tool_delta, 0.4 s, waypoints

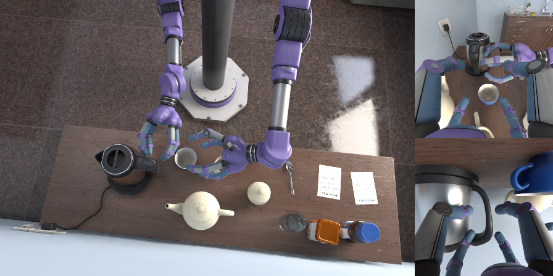R -181 1102 274, -23 28 -93, 64 -68 -36, 79, tips 0 -46 179, 48 0 179, -1 53 179, -45 0 179. L -23 1035 248, -92 39 5, -24 -65 72, 119, tips 0 70 179, 70 0 179, 0 -69 179, -70 0 178. Camera 1232, 1 96 29, 100 -1 0

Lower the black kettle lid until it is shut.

R487465427497503499493t500500500i499500500m501493500r499500500 L500500500500500500501t500500500i501500500m500500500r500500500
